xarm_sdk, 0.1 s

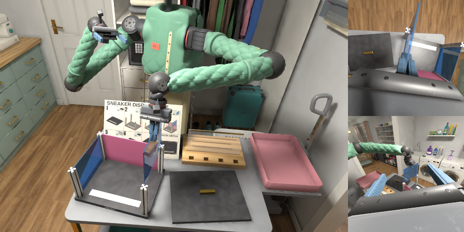R 575 -62 1402, 55 84 -7, 83 -52 20, 110. L 870 283 1171, 39 5 -92, 14 -99 0, 4. Base. Camera 1466 571 1767, -76 -27 -59, -37 93 5
right.set_servo_cartesian([574.9, -62.3, 1402.4, 109.4, -77.5, 127.9])
right.set_gripper_position(850)
left.set_servo_cartesian([870.4, 282.7, 1171.1, 179.9, -22.9, 8.0])
left.set_gripper_position(28)
base.move(0.0, 0.0, 0.0)

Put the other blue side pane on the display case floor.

right.set_servo_cartesian([575.2, -62.2, 1402.2, 109.5, -77.5, 127.8])
left.set_servo_cartesian([871.3, 283.0, 1167.3, 179.5, -22.9, 8.4])
left.set_gripper_position(0)
